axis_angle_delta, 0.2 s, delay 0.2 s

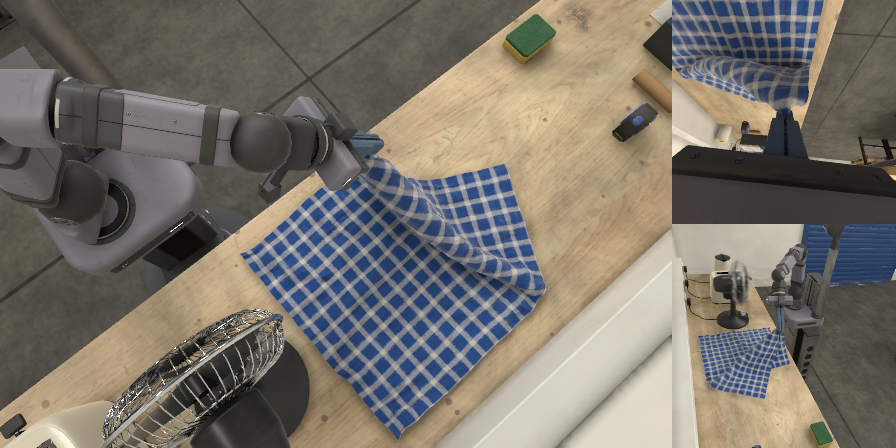R 322 430 210, 7 63 -78, -100 10 -1, 2. Camera 536 183 926, -20 16 -97, 63 78 0

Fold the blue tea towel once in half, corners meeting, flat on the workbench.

position: 0.7 -5.0 -1.7; rotation: -0.99 0.11 0.01 3.6; gripper: 0.3
